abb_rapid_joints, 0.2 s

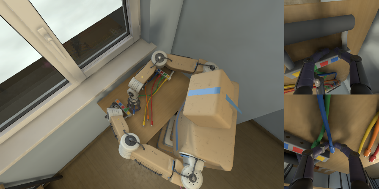R joints 100 1 -110 76 -58 15 -15, 426 -17 17, -1 24 -97, -100 -7 0, 12, tips 0 -14 146, 0 15 147. L joints 98 -2 -121 53 -38 23 -52, 548 6 20, 18 -41 -89, 81 -45 37, 12, tips 0 15 146, 0 -14 146. Torso joints 393. Base. Camera 241 261 1061, 15 -37 -92, -95 -32 -2
T_ROB_R: MoveAbsJ [99.8,1.2,-110.1,76.3,-58.3,14.6,-15.2], vmax, fine, tool0;
T_ROB_R: g_MoveTo 12.3;
T_ROB_R: Set_thumb [0.0,-14.4,146.3];
T_ROB_R: Set_index [0.0,14.5,146.8];
T_ROB_L: MoveAbsJ [97.8,-2.0,-121.2,53.5,-37.6,22.6,-52.4], vmax, fine, tool0;
T_ROB_L: g_MoveTo 12.0;
T_ROB_L: Set_thumb [0.0,14.7,146.2];
T_ROB_L: Set_index [0.0,-13.8,146.4];
Set_torso [393.3];
Set_base [0.0,0.0,0.0];

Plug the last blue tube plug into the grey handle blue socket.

T_ROB_R: MoveAbsJ [99.7,1.1,-110.2,76.0,-58.3,14.8,-15.3], vmax, fine, tool0;
T_ROB_R: g_MoveTo 0.0;
T_ROB_R: Set_thumb [0.0,-8.2,144.8];
T_ROB_R: Set_index [0.0,6.3,144.4];
T_ROB_L: Set_thumb [0.0,14.9,146.3];
T_ROB_L: Set_index [0.0,-13.9,147.0];
